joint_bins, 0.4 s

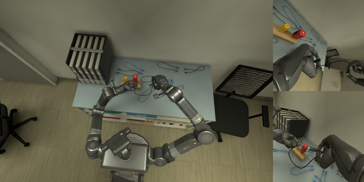R joints 147 48 -99 96 109 -60 34, 510 -135 441, 18 31 -93, 89 36 29, 0, tips 18 36 106, 19 51 108, 6 46 63, -10 42 56, -22 42 51. L joints 68 12 -21 110 62 -84 121, 511 -33 360, -3 -100 0, -81 3 58, 0, tips 16 -35 106, 19 -55 107, 7 -45 63, -10 -43 56, -22 -42 51. Torso joints 194. Base. Camera 99 -58 1354, 35 3 -93, 10 -99 1

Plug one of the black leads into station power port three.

128 127 128 128 128 128 129 1 128 128 128 128 128 128 128 128 128 128 128 128 128 128 128 127 129 129 129 129 128 128 1 128 128 128 128 128 128 128 128 128 128 128 128 128 128 128 128 124 146 126
